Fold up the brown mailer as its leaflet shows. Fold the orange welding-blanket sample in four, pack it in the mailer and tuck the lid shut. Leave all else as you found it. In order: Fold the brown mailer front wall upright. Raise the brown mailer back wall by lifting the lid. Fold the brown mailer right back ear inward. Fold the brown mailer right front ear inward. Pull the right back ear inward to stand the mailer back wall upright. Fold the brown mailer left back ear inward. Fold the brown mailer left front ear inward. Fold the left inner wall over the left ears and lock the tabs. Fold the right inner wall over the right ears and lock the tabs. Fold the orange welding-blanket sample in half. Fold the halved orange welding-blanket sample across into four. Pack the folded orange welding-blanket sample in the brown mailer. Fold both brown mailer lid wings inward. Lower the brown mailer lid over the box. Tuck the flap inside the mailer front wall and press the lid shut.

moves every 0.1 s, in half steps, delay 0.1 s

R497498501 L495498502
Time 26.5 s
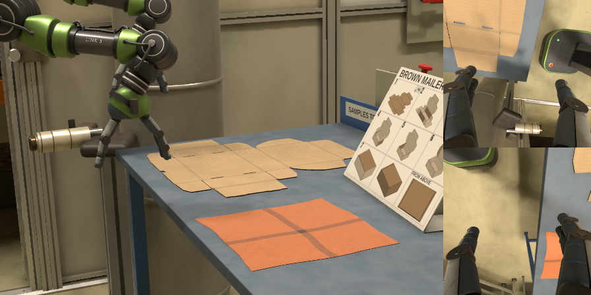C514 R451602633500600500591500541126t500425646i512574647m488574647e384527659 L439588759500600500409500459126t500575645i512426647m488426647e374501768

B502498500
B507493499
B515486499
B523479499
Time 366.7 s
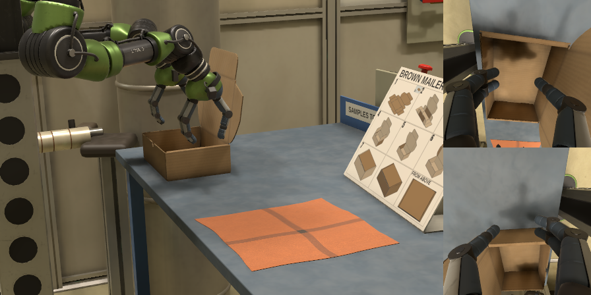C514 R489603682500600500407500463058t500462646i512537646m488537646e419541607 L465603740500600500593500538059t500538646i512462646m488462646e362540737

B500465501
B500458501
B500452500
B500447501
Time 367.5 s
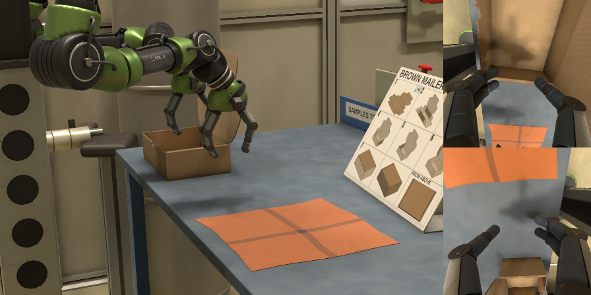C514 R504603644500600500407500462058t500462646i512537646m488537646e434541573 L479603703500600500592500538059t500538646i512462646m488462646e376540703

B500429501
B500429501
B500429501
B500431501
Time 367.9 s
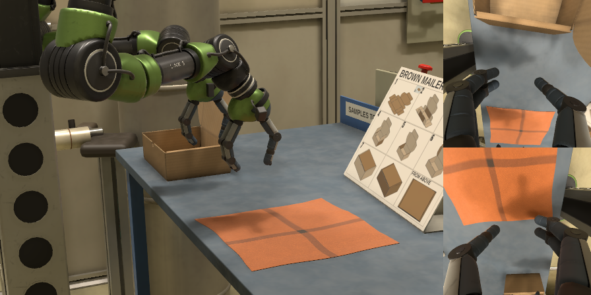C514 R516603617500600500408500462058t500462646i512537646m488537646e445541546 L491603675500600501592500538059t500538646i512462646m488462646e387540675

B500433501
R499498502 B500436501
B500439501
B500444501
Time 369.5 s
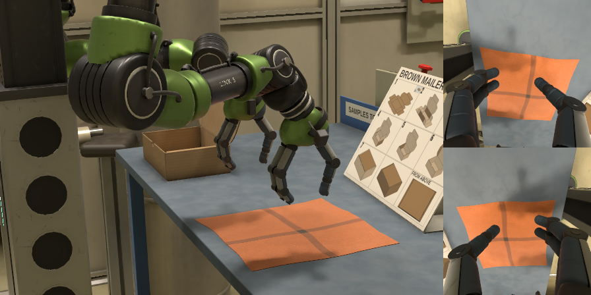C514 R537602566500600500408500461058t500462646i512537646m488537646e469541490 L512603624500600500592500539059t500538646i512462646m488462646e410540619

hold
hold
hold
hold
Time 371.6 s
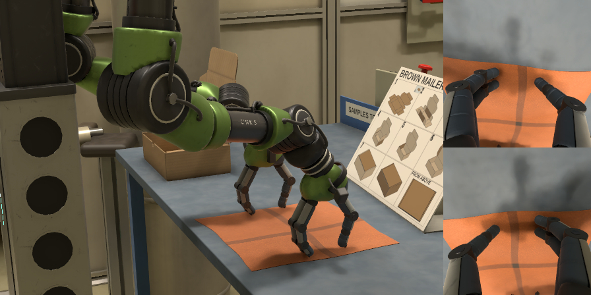C514 R546629569500600500407500462058t500462646i512537646m488537646e476545501 L522629628500600500593500537059t500538646i512462646m488462646e424545617

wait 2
R498500499 L498500499
R498502499 L498504499
R498506499 L498506499
R500508500 L500506500
R500508500 L500504500
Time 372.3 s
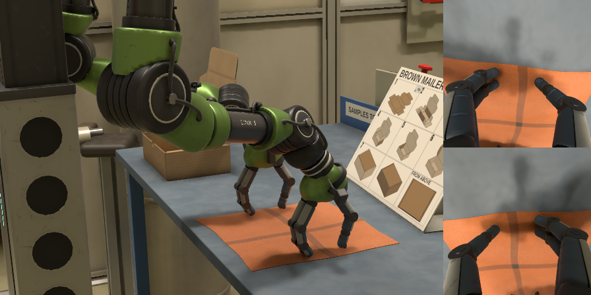C514 R546630569500600500407500462058t500462646i512537646m488537646e476545501 L521630628500600500593500537059t500538646i512462646m488462646e424545617

R500506500 L500506500
R498508499
R498506499 L498506499
Rt500503499i500498500m500498500 Lt500497500i500502500m500502500
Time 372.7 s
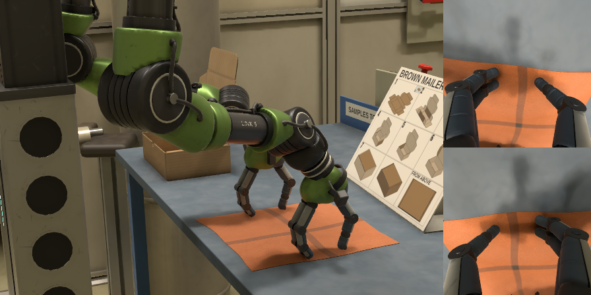C514 R546630569500600500407500462058t500462646i512537646m488537646e476545502 L522630628500600500593500537059t500538646i512462646m488462646e425545617

Rt500508499i500495500m500495500 Lt500491499i500507500m500507500
R500504500t500512498i500491499m500491499 L500504500t500485497i500511499m500511499
Rt500511498m500491499 Lt500486497i500512499m500512499
Rt500509498i500491499m500491499 Lt500490498i500510499m500510499
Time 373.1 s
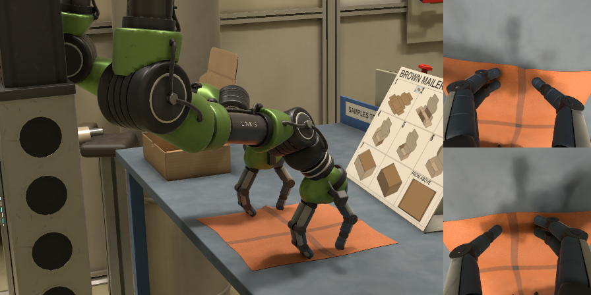C514 R546631569499600500407499462049t500468645i512534646m488534646e476545502 L521630628499600500593501537047t500531645i512467646m488467646e425545617

Rt500504500i500495500m500495500 Lt500496500
Ri500497501 Lt500499501i500502500m500502500
R498504499t500496501i500501501m500501501 Lt500505502i500498501m500498501
Rt500493502i500505502m500505502 Lt500509502i500494502m500494502
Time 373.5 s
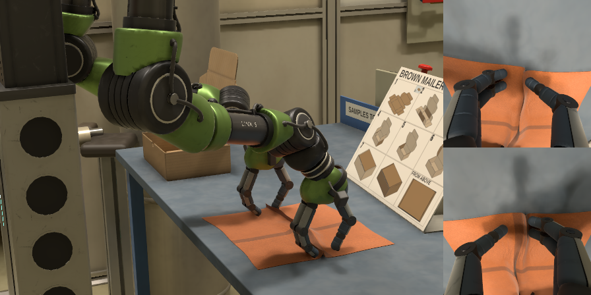C514 R546631569500600500407500462033t500476644i512526645m488526645e476545502 L522631628500600500593500537029t500522643i512476645m488475645e425545617

Rt500492502m500506502 Lt500510502i500493502m500493502
Ri500506502m500507502 Lt500509501i500492501m500493501
Rt500495501i500507502 Lt500507501i500493501m500493501
Rm500506501 Lt500505501i500494501
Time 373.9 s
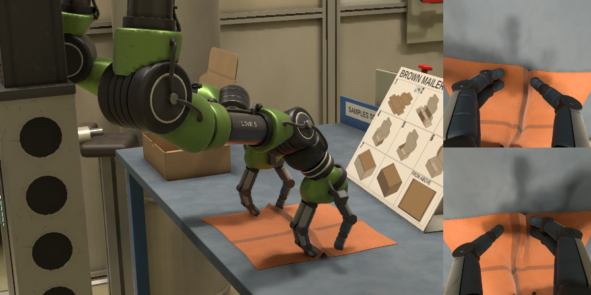C514 R546630569500600500407500462043t500469645i512528646m488529646e476545502 L522630628500600500593500537044t500532645i512470646m488470646e425545617

Rt500497500i500507501m500506501 Lt500504501i500495501m500495501
R499506497t500499500i500504501m500503501 Lt500497499i500501500m500502500
R499504497t500503499i500499500m500499500 Lt500488498i500508499m500509499
Rt500509498i500494499m500494499 Lt500480495i500515497m500515497
Rt500515496i500489498m500489498 Lt500479494i500517496m500517496
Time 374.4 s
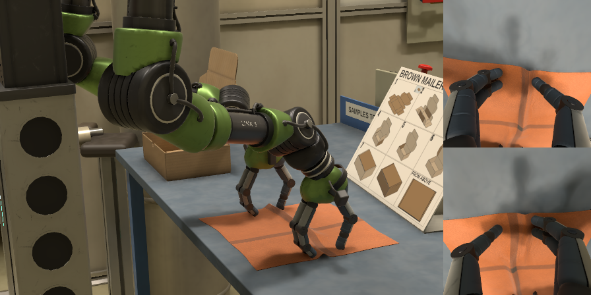C514 R546630569500600500407500462047t500467645i512531646m488531646e476545502 L522630628500600500593500537045t500531645i512469646m488470646e425545617

R498504499t500516496i500488498m500487498 Lt500488497i500512498m500512498
R498504499t500509498i500492499m500492499 L500502500t500497500i500505500m500505500
R498504499t500502500i500496500m500496500 L498502499t500502503i500501502
Rt500498502i500499501m500499501 L498504499t500504503i500499502m500499502
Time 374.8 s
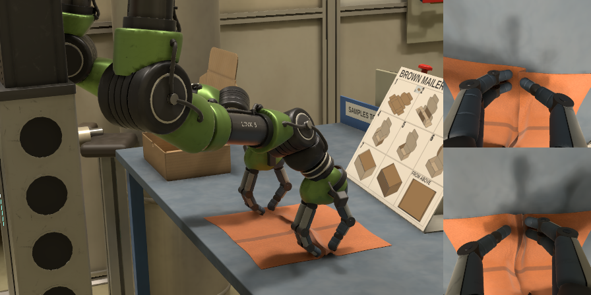C514 R546631569500600500407500462020t500483642i512520644m488520644e476545502 L522631628500600500593500537011t500513641i512484643m488485644e425545617

R500504500t500497503i500501502m500501502 Lt500504503i500498502m500498502
Rt500497502m500502502
R500506500 Lt500504502
Lt500504502
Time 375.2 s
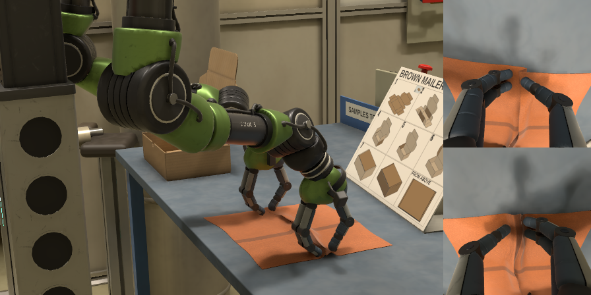C514 R546631569500600500407500462022t500480644i512518645m488519645e476545502 L522631628500600500593500537013t500515643i512484645m488484645e425545617

R500506500t500498501i500502501 L497506501t500505502i500497501m500498501
Rt500495501i500505501m500505501 Lt500509502i500494501m500494501
Rt500492502i500508502m500508502 Lt500512502i500490501m500490501
R500504500t500491501i500509501m500509501 Lt500513502i500489501m500489501
Rt500492501i500509502m500509502 L497506501t500512502i500489501m500489501
Rt500493501i500508502m500508502 Lt500512502i500490502m500489502
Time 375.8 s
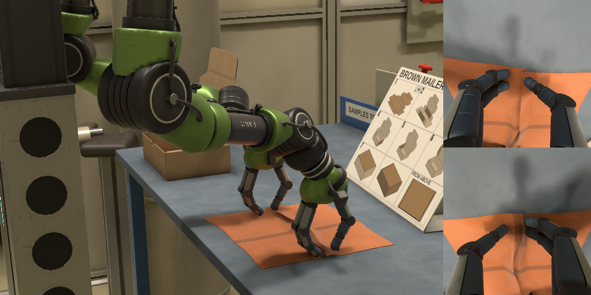C514 R546631569500600500407500462027t500477645i512521645m488521645e476545502 L522631628500600500593499537022t500520644i512480645m488480645e425545617

Rt500495501i500507502m500507502 Lt500510502i500492502m500491502
Ri500507501m500507501 L498506499t500508501i500493501m500493501
Rt500503499i500500501m500499500 L496506498t500498500i500501500m500501500
Rt500510498i500494499m500493499 Lt500487497i500509498m500509498
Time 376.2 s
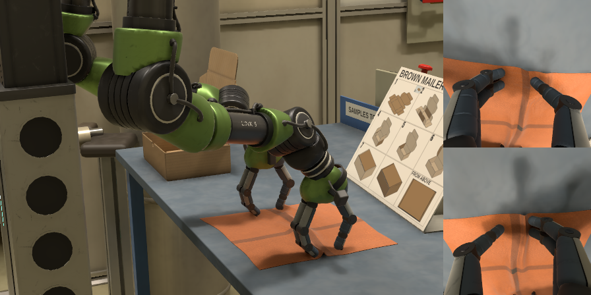C514 R546630569500600500407500462041t500469646i512527646m488527646e476545502 L522630628500600500593500537043t500532646i512471646m488471647e425545617

Rt500517495i500487497m500487497 L496506500t500478494i500516497m500516497
R499504497t500520493i500484496m500484496 Lt500478493i500516496m500517496
Rt500516495i500486497m500486497 Lt500484495i500513497m500514497
R500502500t500506499i500493499m500493499 L500502500t500494499i500507499m500507499
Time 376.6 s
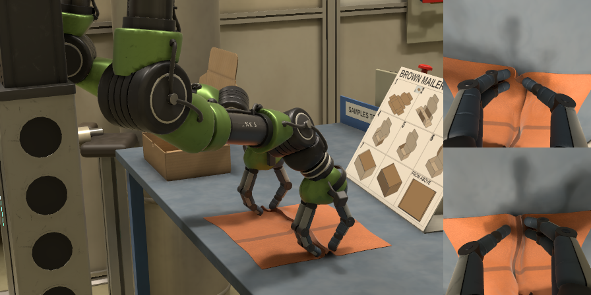C514 R546631569500600500407500462016t500484642i512517644m488517644e476545502 L521631628500600500593500537013t500514641i512483644m488483644e425545617

R500502500t500499502i500499501m500498501 L500502500t500501503i500502501m500501501
R500504500t500496503i500502502m500501502 L498502499t500505504i500499502m500498502
R498506499t500495503i500503502m500502502 L498504499t500505503i500497502m500497502
R498508499t500488504i500511504m500512503 L498506499t500505503i500497502m500497502
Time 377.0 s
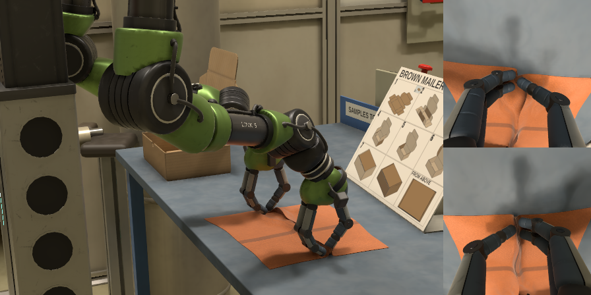C514 R546631569500600500407500462004t500489641i512511643m488510643e476545502 L522631628500600500593500537002t500509641i512489643m488490643e425545617

Rt500487503i500516504m500517504 Lt500505503i500497502m500497502
R500500500t500486503i500519504m500519504 L500500500t500505503
Rt500488502i500518503m500517503
Rt500491502i500514503m500514503
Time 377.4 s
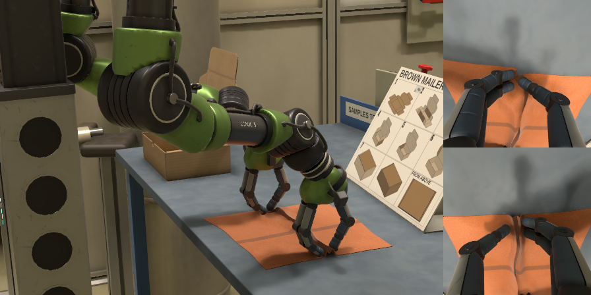C514 R546631569500600500407500462024t500478645i512519645m488520645e476545502 L522631628500600500593500537005t500511643i512488644m488488645e425545617

Rt500499501i500510503 Lt500502501i500499501m500499501
Rt500503500i500507502
Ri500504501m500504501 Lt500503502i500499501
Ri500503501m500502500
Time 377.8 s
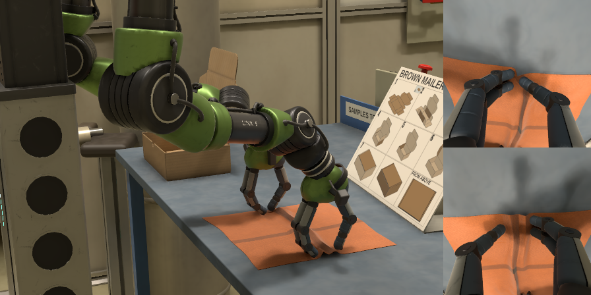C514 R546630570500600500407500462041t500472646i512529647m488530647e476545502 L522631628500600500593500537007t500512643i512487645m488487645e425545617

R497508496i500501501m500500501
R497510494i500500502m500499501 L498506499t500503501i500498501m500498501
R495510493t500501500i500497501m500496500 L496506498t500504502
R496508491t500502499i500498499m500498499 Lt500505502i500497501m500497501
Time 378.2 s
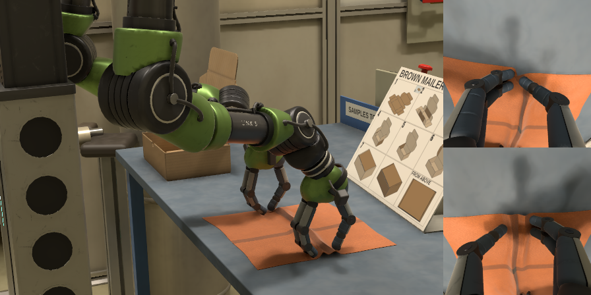C514 R546630569499600500407500462037t500475646i512528647m488529647e476545502 L522630628500600500593500537007t500512644i512487646m488487646e425545617

R498506495t500511497i500492498m500492498
R500506496t500517494i500488496m500488496 Lt500506502i500497501m500496501
Rt500519493i500486496m500486496 Lt500503501i500499500m500499500
Rt500515495i500488497m500487497 Lt500504502i500499501m500499501
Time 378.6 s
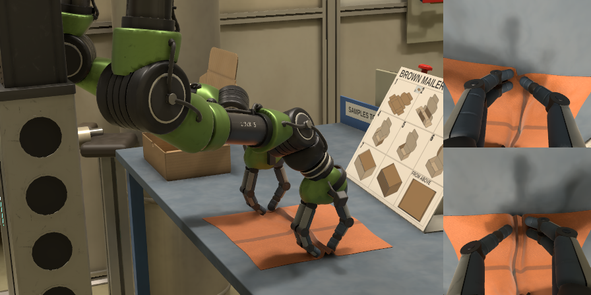C514 R546631569500600500407500462015t500487642i512519644m488520645e476545502 L522630628500600500593500537010t500513644i512486646m488486646e425545617

R500502500t500506499i500494499m500494499 Lt500502501
R500502500t500499502i500499501m500499501 Lt500499500i500502500m500502500
R500504500t500496503i500501502m500501502 Lt500495498i500505498m500505498
R500506500t500495503i500502502m500502502 L498504499
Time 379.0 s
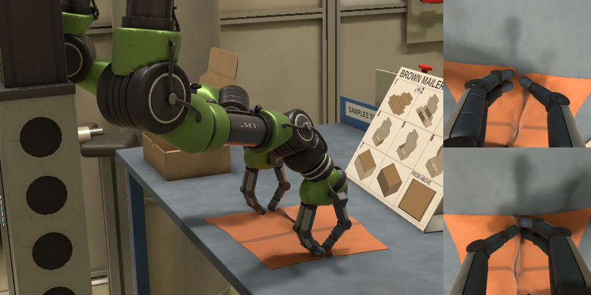C514 R546631568500600500407500462001t500494640i512512643m488513643e476545501 L522630628500600500593500537008t500512644i512487646m488487646e425545617

Rt500495503i500503502m500503502 L498504499t500497499i500502499m500502499
L498504499t500501501i500500501
Rt500496502i500504502m500504502 Li500498501m500498501
R498506499t500496502 Lt500503502
Ri500504502 L500506500
Rt500496502 Lt500504502i500498501m500498501
R498506499i500504502 Lt500502501i500499501m500499501
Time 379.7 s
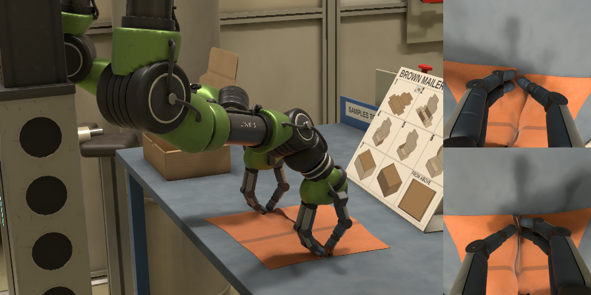C514 R546631569500600500407500462007t500490643i512513645m488514645e476545502 L522631628500600500593500537002t500509643i512489645m488490645e425545617

Rt500495502m500504502 Lt500499500i500502500m500502500
Rt500492502i500505502m500504502 L497504501t500495498i500505498m500505498
R498506499t500491502i500505502m500504502 Lm500505498
Rt500491502i500506502m500505502 Li500504499m500504499
R497506496t500492501m500505501 L500504500t500499500i500502500m500501500
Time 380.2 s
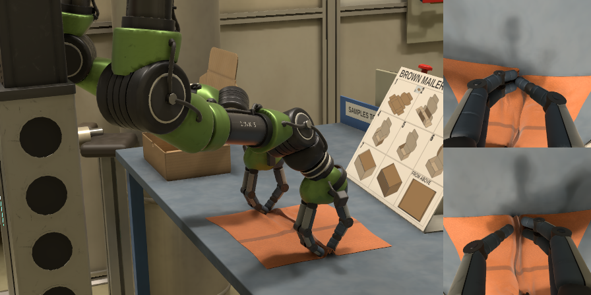C514 R546630569500600500407500462014t500485644i512515646m488516646e476545502 L521631628500600500593500537000t500505642i512492644m488493644e425545617

R497506496t500493501i500506501m500505501 Lt500501501i500500501m500500501
Rt500494501i500505501m500505501 L498504499m500499501
Rt500497501i500502501m500502501 L498506499t500500501m500500501
Rt500507498i500495499m500495499 Lt500495499i500504499m500504499
Rt500515495i500489497m500489497 L498504499t500494497i500505498m500505498
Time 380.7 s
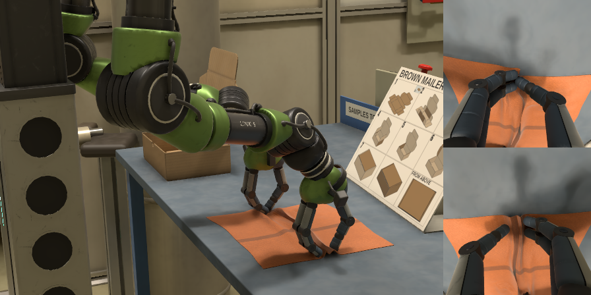C514 R546630569500600500407500462023t500479645i512519646m488519646e476545501 L522631628500600500593500537000t500505642i512493644m488493644e425545617

Rt500521491i500484494m500484494 Lt500495498
Rm500487495 Lt500493497i500506498m500506498
Rt500510496i500491497m500491497 Lt500488494i500510496m500510496
Rt500507498i500494499m500494499 L498506499i500511495m500511495
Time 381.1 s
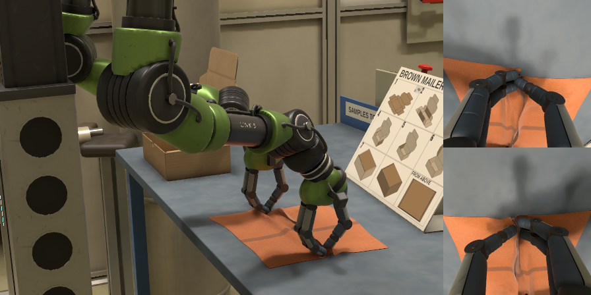C514 R546631569500600500407500462000t500492640i512509643m488509643e476545501 L522631628500600500593500537000t500503642i512494644m488494644e425545617

R498504499t500505499i500495499m500495499 Lt500488494
Rt500504499i500496499m500496499 L498504499
Rt500501500i500498500m500498500 Li500510496
R500506500t500499501i500500501m500500501 Lm500510496
Rt500497502i500502502m500501502 L499504502
Rt500499501i500501501m500501501 Li500510496
Rt500503499i500498500m500497500
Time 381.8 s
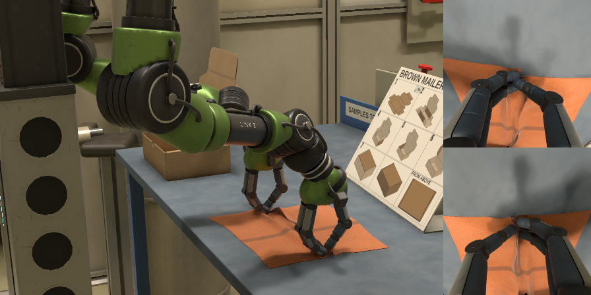C514 R546631569500600500407500462001t500490643i512509644m488509644e476545502 L521631628500600500593500537000t500501641i512496644m488497644e425545617

R498506499t500507498i500495499m500495499 L500506500t500489494
Rt500513494i500490496m500490496
Rt500514494i500489496m500489496 L500504500
Rt500514493m500489495
hold
Ri500489495
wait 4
R500500500500502500500 L500500500
R500496500 L500494500
R500490500 L500488500498498499500
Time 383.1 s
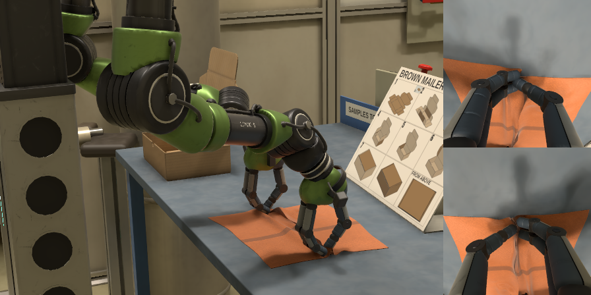C514 R546631569500600500407500463000t500491643i512508644m488508644e476545501 L522631628500600500593500537000t500501641i512496644m488497644e425545617

R498484499t500514493 L498482499i500510495m500510495
R496478498 L496478500
R493476496 L494476499
R492472498 L492474498
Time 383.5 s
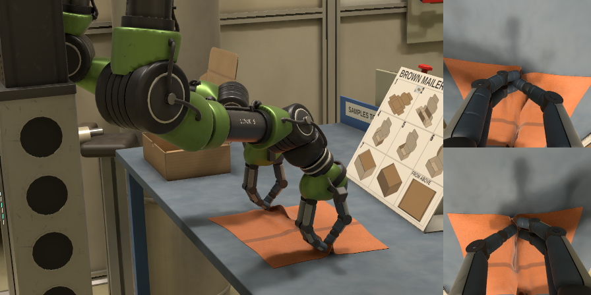C514 R546628569500600500407500463000t500491643i512508644m488508644e475545501 L521628628500600499592500538000t500501641i512496644m488497644e424545617

R492474498 L491476495
L493482496
L496492498
R498498499
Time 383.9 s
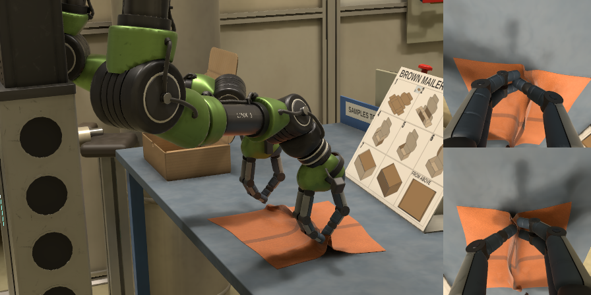C514 R545624568500600500407500463000t500491643i512508644m488508644e474544499 L520624627500600500593500538000t500501641i512496644m488497644e421544617

hold
Lt500492497i500507497m500508497
Lt500495498i500506498m500506498
Lt500500499i500501500m500501500
L501500498502502501500t500509502i500493501m500493501
L504500497t500514503i500489502m500489502
L506500497
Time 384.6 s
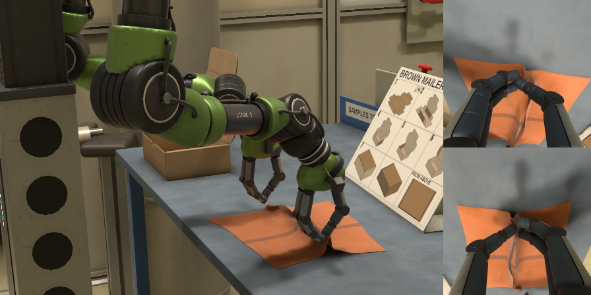C514 R545624568500600500407500463000t500491643i512508644m488508644e474544499 L520624627500600500593500538000t500504642i512495645m488495645e421544617

L506498497t500511502i500491501m500490501
L506498497500502500500t500507501i500493501m500493501
L509498496t500506501i500494500m500494500
L509500496t500505500i500494500m500495500
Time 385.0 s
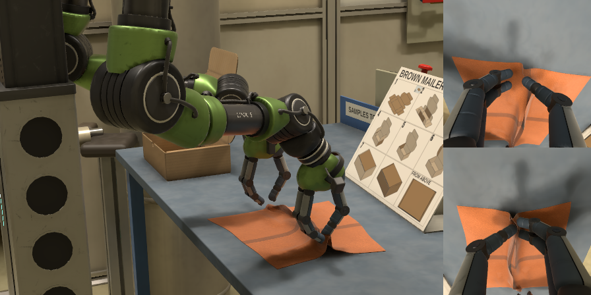C514 R545624568500600500407500463000t500491643i512508644m488508644e474544499 L522624627500600500593500537017t500518645i512483646m488483647e423544617

L512500495t500505500m500495500
L509500496500502500500t500505500i500495500m500495500
L512500495t500504500i500496500m500495500
L509500496t500505500i500495500m500495500
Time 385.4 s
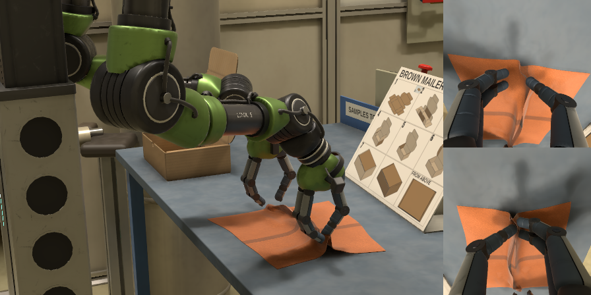C514 R545624568500600500407500463000t500491643i512508644m488508644e474544499 L524624626500600500593500536029t500524645i512478646m488478647e424545617

L509498496498502499500t500504500i500495500m500495500
L509498496t500505500i500495500m500495500
L508500498500502500500t500504500i500495500m500495500
L506502497t500505500i500495500m500495500
